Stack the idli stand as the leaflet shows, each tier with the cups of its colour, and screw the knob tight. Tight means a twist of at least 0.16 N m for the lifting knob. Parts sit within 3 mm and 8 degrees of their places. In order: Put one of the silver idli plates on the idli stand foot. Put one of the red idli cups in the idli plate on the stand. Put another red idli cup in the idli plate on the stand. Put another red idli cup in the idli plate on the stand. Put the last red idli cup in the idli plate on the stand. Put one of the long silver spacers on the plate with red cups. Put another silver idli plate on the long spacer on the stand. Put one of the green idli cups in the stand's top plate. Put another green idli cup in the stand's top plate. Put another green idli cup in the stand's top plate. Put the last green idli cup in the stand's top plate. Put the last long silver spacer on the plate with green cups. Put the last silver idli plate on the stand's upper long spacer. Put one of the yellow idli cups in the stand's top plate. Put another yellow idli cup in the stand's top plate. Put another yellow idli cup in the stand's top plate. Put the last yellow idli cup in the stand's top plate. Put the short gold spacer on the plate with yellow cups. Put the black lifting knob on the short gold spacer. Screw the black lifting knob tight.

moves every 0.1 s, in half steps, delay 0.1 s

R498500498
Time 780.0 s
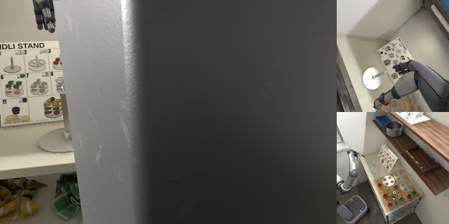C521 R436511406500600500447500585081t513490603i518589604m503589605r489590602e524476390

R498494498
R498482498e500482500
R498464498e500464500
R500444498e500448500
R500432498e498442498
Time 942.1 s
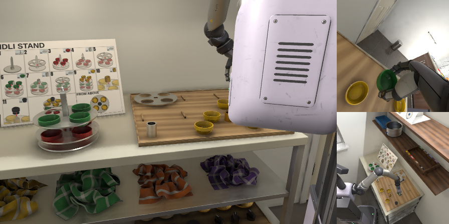C521 R562562501500600500600500499054t513506605i520572605m505573606r492535549e543465451

R342442444498444500500
R340446444498444500500t501507500i499497500m500495499
R338450444498444500500t501508500r500500499e456466429
R336454443500444500500
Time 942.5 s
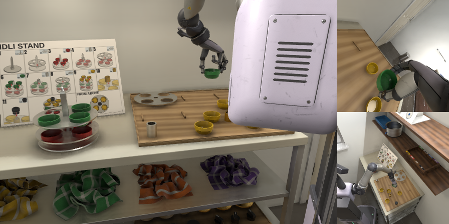C521 R537553493500600500596500529054t513506605i520572605m505573605r492535550e534455438

R337458441500442500500
R335460441500442500500
R336464443500442502500e465494454
R334466443500442502500
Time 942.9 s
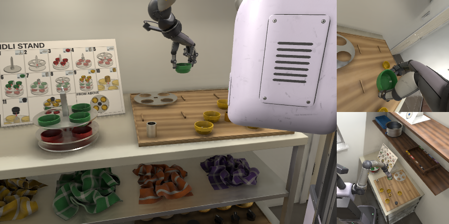C521 R510546484501600500581499558054t513506605i520572605m505572605r492535548e528452428

R334470443500442502500
R333472440500442500500
R333474440500442500500e454518478
R333480440498442500500e447524481
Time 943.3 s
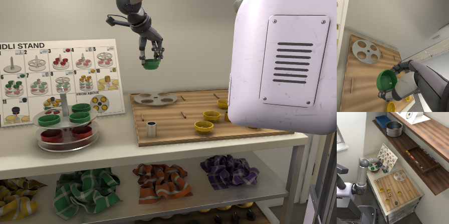C521 R483542475501600501559499581054t513506605i520572605m505572605r492535548e521452422

R332482442498440502500e444530482
R332488442500440502500
R332492442500440502500
R333498440500440502500
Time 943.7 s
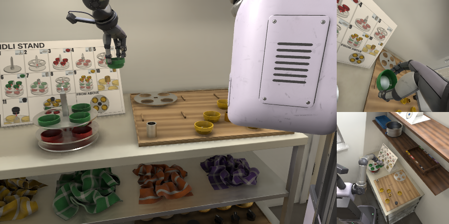C521 R456539466501600500529500596054t513506605i520572605m505572605r492535548e512457419

R332506442500440502500
R334520443500442502500t499507500m501496500e424580490
R340538446500444502500
R361568452500450502500
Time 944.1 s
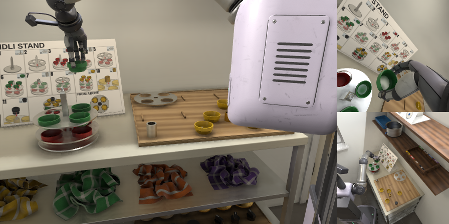C521 R429541457501600500497500600054t513506605i520572605m506573606r492535548e501467418

R397604464502462502500
R437622479502476502500t501508500
R471618490r500501500
R490588498
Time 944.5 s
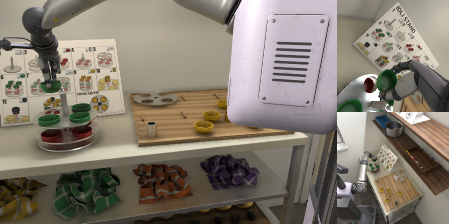C521 R413557451501600500476500597054t512506605i520572605m506573606r492535548e490485417

R500550500
hold
hold
R502500498
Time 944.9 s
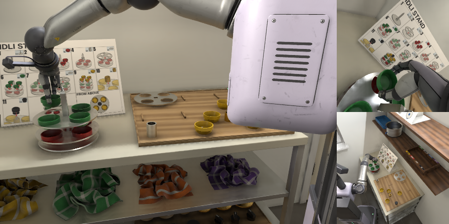C521 R412565451500600500475500597054t513506605i520572605m506573606r492536548e487492417

hold
hold
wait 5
R504496499
hold
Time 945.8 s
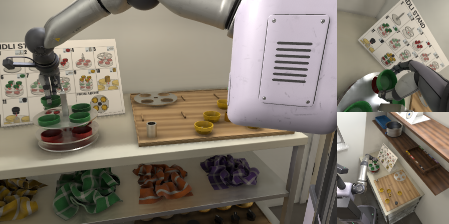C521 R412566451500600500475500597054t513506605i520572605m506573606r492536548e487492417

hold
hold
hold
R502518498
R502536500
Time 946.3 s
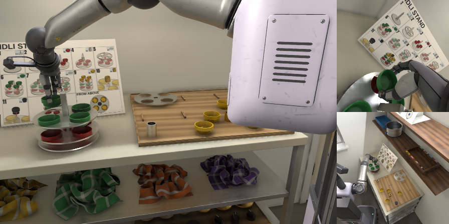C521 R412566452500600500475500597054t513506605i520572605m506573606r492536548e488491417

R500548500
R498546498
R499530496
hold
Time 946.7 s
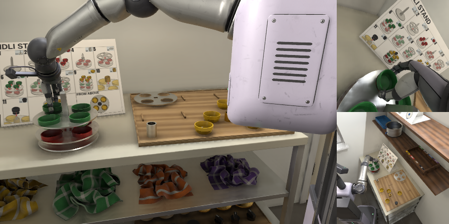C521 R412573452500600500475500597054t513506605i520572605m506573606r492536548e487496417

R503504496500500500500
Rt501508499m499495499r500500499
hold
hold
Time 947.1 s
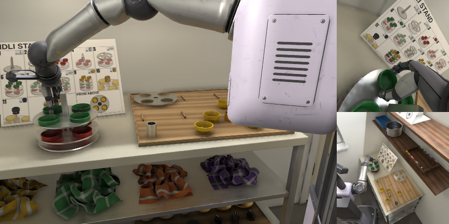C521 R412574451500600500475500597054t513506604i520572605m505572605r492536548e486497417

Rt500506500m500497500
Rt500505500i500498500r500499501
Rt500504500i500499500m500498500r500499502
Rt500503500r500499503
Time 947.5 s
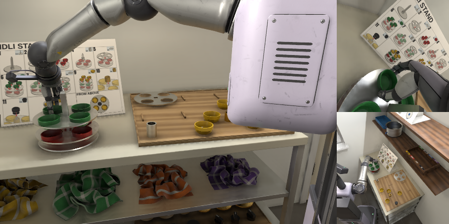C521 R412574451500600500475500597054t513506604i520573605m505573606r492535548e486498417

R500496498t500502500i500499500m500499500r500500501
R500494498t500501500i500499500m500499500r500501498
Rt500499500i500501500m500501500
R502494498t500497500i500503500m500503500
R502476498t500496500i500504500m500504500e501484494
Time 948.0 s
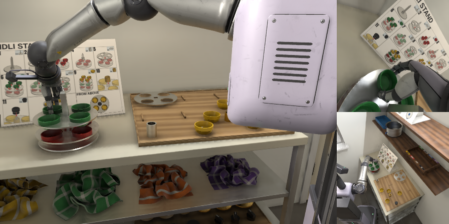C521 R412574452500600500475500597056t513505604i520573605m505573606r492536548e486498417

R502440498t500494500i500506500m500506500r500499502e508460493
R503396496r500499504
R505356497500498500500r500499505
R523362499499486504500r500499505
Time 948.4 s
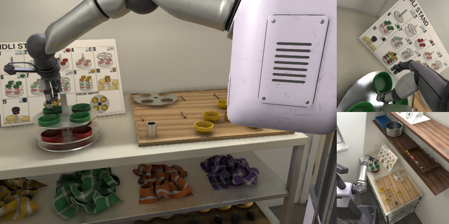C521 R412567452500600500475500597068t513499604i520579605m505579606r492535550e487492417

R547404498496468507500
R574452497496450511500r500500502e583376525
R589484494494440511500e590390527
R606498493493428513500r500500501e600402531
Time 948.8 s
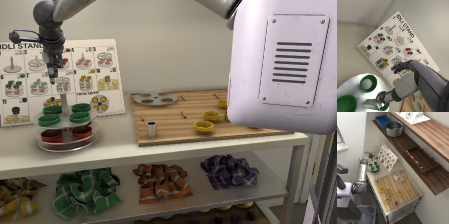C521 R417550452497600499463500593070t513498604i520580605m505580606r492534554e496474419

R635514491489412514500e610412539
R660530486485398513500e604426530
R680542480481390510500e592446531
R685550477480392506500e583474552
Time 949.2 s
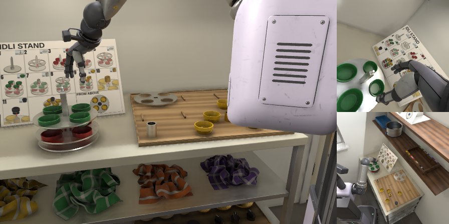C521 R436551452491599492426498567070t513498604i520580605m505580606r492534555e513459424

R681558475483396503500e576498575
R677572474484400501500e562520584
R670582476486406499500e539536580
R649594480490418498500e517552577
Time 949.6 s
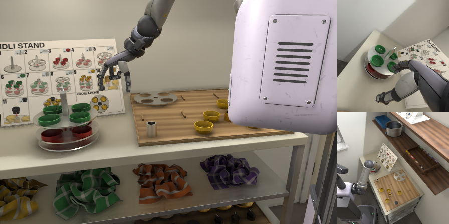C521 R465559448496598479401499514070t513498604i520580605m505580606r492534555e525456433

R616602483495436497500e501566576
R578594490496456497500e493566564
R542562494e493548542
R518530500e496524520
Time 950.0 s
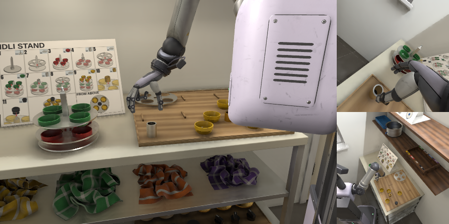C521 R486574445506597475403500475070t513498604i520580605m505580606r492534555e528465446

Re497508505
hold
hold
hold
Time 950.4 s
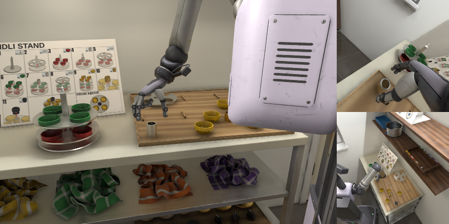C521 R488578445507597475404500471070t513498604i520580605m505580606r492534555e527468448

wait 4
R498500498
hold
hold
hold
R498528498t499505501i500497500m500497500
R496554497t499512501i500489500m500489500
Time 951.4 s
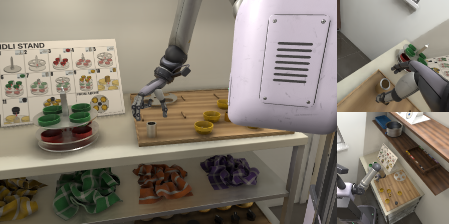C521 R488578445508597475404500471069t513498604i520580605m505580606r492534555e527468448

R496554497t500506500i500498500m500498499
Rt501516499i500494500m500494499r500500498
Rt500502500m500495500r499500500
R501500496t500501500i500496500m500495500r500500501
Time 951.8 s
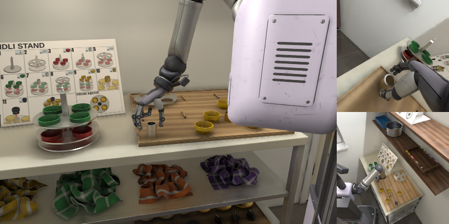C521 R488586445508597475404500471048t513512605i520572606m505572605r492534554e527474453

Rt500504500i500498500r500500501
Rt501517497i500493499m500494498r500500498
R500500500t500506500i500492500m500492500r499500500
R500502498t499504500i500488500m500489501r500500501
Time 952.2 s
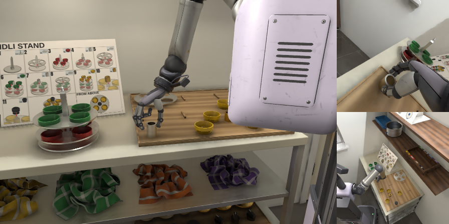C521 R488586445508597475404500471033t513520604i520566605m505566604r492534554e527475453

Rt499497501i500492500
Rt500506499i500498499m500499499r500500499
R500500498t501515496i499498499m500499498r500500497
Rt502522493i499495498m500496497
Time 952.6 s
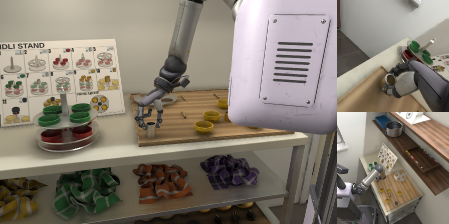C521 R488586445508597475404500471027t513520604i520559605m505559605r491534555e527475453

Rt502518495i499492498m500493498r500500498
R498494498i499489498m500491498r500500498
R500482498r500500498
R500462498m500491497r500500498
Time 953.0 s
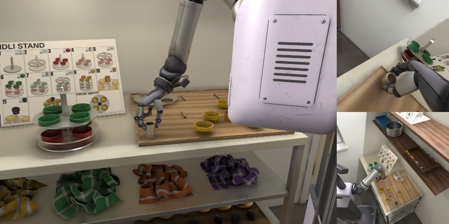C521 R488586445508597475404500471024t513524604i520560605m505560605r491534552e527475453

R500446498m500492497r500500498e499454467
R500434498e499446457
R500442498i499491498r500501498
R500460498
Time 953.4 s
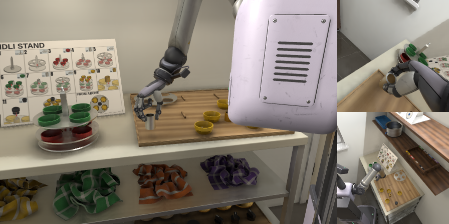C521 R488578445507597475404500471024t513523604i520559605m505559605r491534549e527469449

hold
Rr500501499
hold
hold
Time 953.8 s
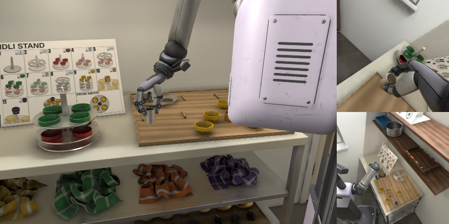C521 R488575445508597475404500471024t513523604i520559605m505559605r491535548e527465446

R478466497500502500500
R453434498500506500500
R415408497500512500500
R389402495500516500500e460460420
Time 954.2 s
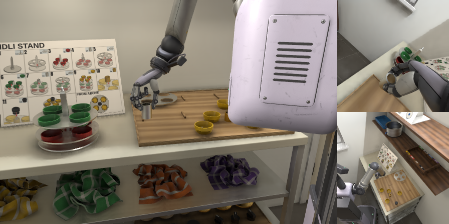C521 R484569445507597475404500473024t513523604i520559605m505559605r491536548e527463443

R366408495500520500500e447474420
R354414496500520500500e440488424
R348422495500522502500e437502432
R344428494500522502500
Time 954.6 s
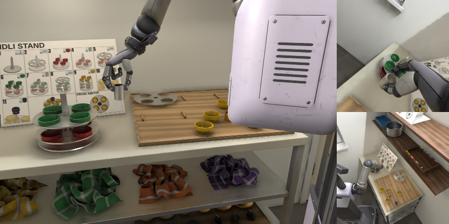C521 R463554445505597475402501483024t513523604i520559605m505559605r491536548e519457430

R342436495500522502500
R342444494500522502500
R358464495500520502500
R381484493500518502500e438552473
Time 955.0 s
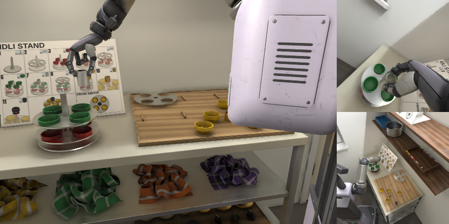C521 R437544445502596474400500495024t513523604i520559605m505559605r491536548e508461421

R423498496
hold
hold
R500496498502502500500
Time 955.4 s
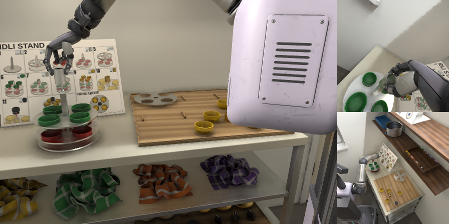C521 R424544444500596473400500501024t513523604i520559605m505559605r491536548e500468417

hold
hold
R500498498
hold
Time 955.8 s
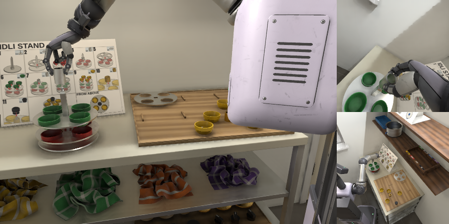C521 R424544444500597474400500501024t513523604i520559605m505559605r491536548e500468417

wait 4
Rt500517494m500493498r500501499
R502498498
hold
hold
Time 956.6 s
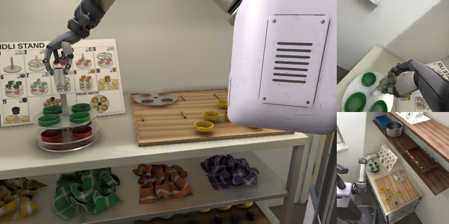C521 R424544444500597474400500501024t512523604i520559605m505560605r491537547e500468417

R507510497502500502500
R509522496504500503500
R509532496504500503500
R505536497
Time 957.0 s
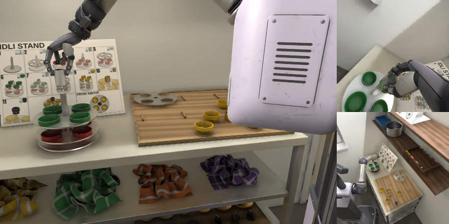C521 R425545444499597475400499501024t512524604i520559605m505560605r491537547e500468418

R502538498t502517495
R500542498
R500552498
R500560498
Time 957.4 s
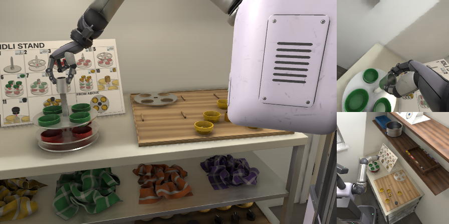C521 R425552444499597476400499501024t512524604i520559605m505560605r491537547e499470420

R502568498
R503568496e486536519
R502560498e487534516
R502546498
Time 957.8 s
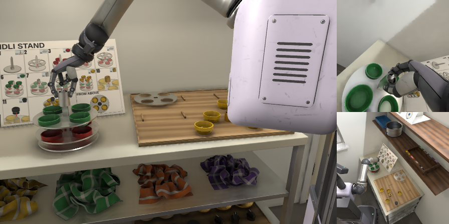C521 R425562444499597475400499501024t512524604i520559605m505560605r491537547e497475423

R500528498t503517495i498490497
hold
hold
hold
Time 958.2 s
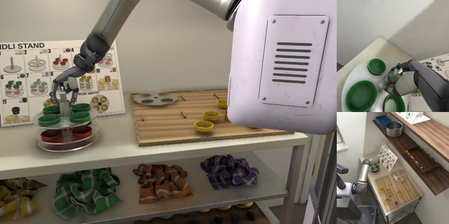C521 R425568444499597476400499501024t513523604i520559605m505560605r491537547e496479425

hold
Rt500509498i499495499m500496499
R502496498t499500500i500500501m500499500
R502494498t500499500i500501500m500502500
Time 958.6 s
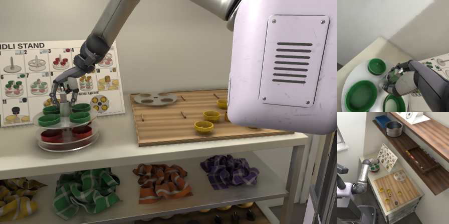C521 R425569444499597476400499501025t514523604i520560605m504560605r491537547e496479425

R502488498t500498500i500503500m500503500
R503460507t500497500i500504500m500504500
R503428515t500490500i500508500m500507500r500499502
R510402529502504500500t500490500r500498505
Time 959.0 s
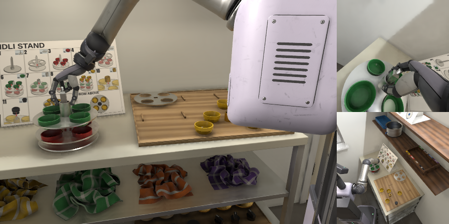C521 R425566445499597475400499501032t513520604i520564606m504564605r491537547e496478425

R522396541502510500500i500503500m501503500r500498505
R554424573506528499500t499496500r500498505e538446496
R585462604508544500500r500499504e545452509
R608498627509558498500
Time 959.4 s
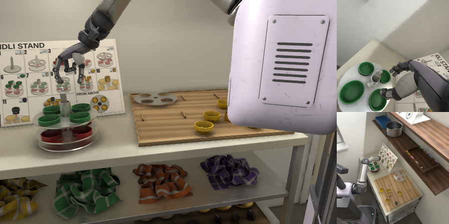C521 R430551453497597478400499510046t513511604i520569606m505568605r491534553e501470423

R619518635511562496500r500500502
R621528636511564494500
R621532634511564494500e536494544
R619536633510564492500e529506545
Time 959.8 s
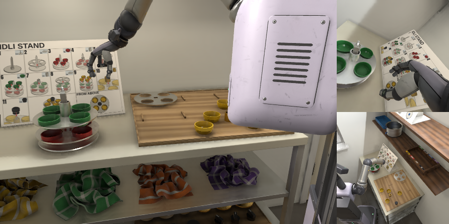C521 R448554476492599485409499542046t512510605i520569606m505568605r491534555e509465428

R619538633510564492500e523516548
R617542633508564491500e518526551
R617544633508566491500e508536549
R617548633506564489500
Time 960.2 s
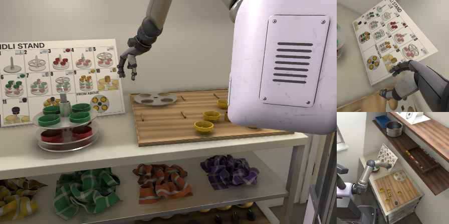C521 R467560498492599492430499571046t512510605i520569606m505568605r491534555e513466436

R617550633506564489500
R615554632506562489500
R610558627506562489500
R597564612506554491500
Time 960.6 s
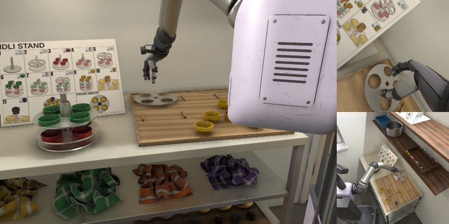C521 R486569520496600497459501591046t512510605i520569606m505568605r491534555e512476443

R577564590504544493500
R548548555503528495500
R525526528
hold
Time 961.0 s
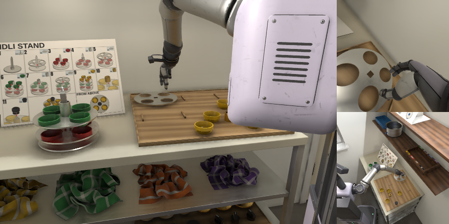C521 R498579534500600499482501598046t512510605i520569606m505568605r491534555e507492449

R502500498
hold
hold
hold
hold
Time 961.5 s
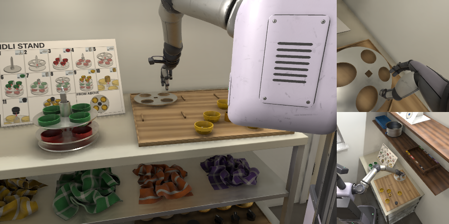C521 R499579534500600500483500599046t512510605i520569606m505568605r491534555e507495449

Rt500498500i499503500m500496499
Rt500492501i497510501m499485491
Rt500485500i495515500m499474476
Rt500483499i495515498m500474465
Rt501488498i496510497m501487471
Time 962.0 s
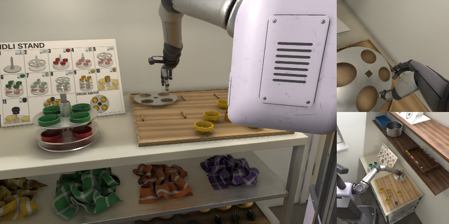C521 R499579534500600500483500599051t512502605i517579606m504551594r491534555e507495449

Rt500494498m501495483
Rm500499493
Rm500499497
Rt500499500m500500498
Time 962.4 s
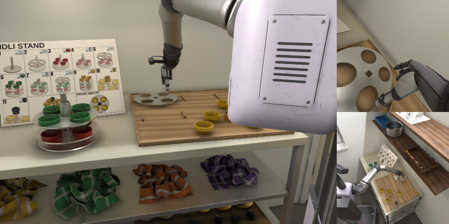C521 R499579534500600500483500599060t513490603i513589604m505537564r491534555e507495449

R500500498t500505501i499495501
R500520498t500511499i499487496
R500546500t501515493i500483489e503536513
R500562500t500513488i500487488e503550515
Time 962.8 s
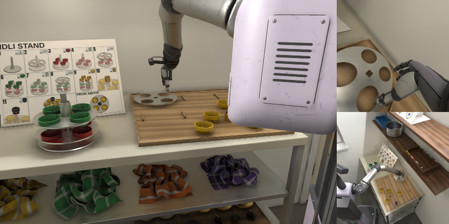C521 R499581534500600500483500599047t512498603i512578602m505537562r491534555e507495449

R500564500t500510489i501491492e507548516
R498554498i501497497e509538514
R501540496t500503497i500497499e508530512
R503524496t500502499
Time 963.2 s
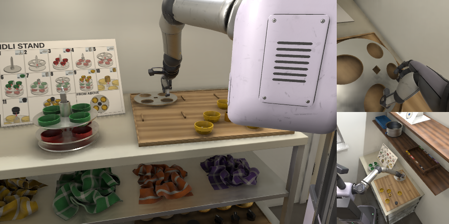C521 R498591535500600500483500599029t513510591i513567592m505537562r491534555e508502452

Rt501502499i500499500
Rt500502500
R500500498
hold
hold
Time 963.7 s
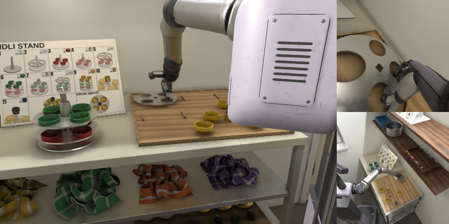C521 R499593534500600500483500599026t513513591i513566592m505537562r491534555e509504453

hold
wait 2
Rt501504500i501495500
R500498498498500500500
Ri501495500
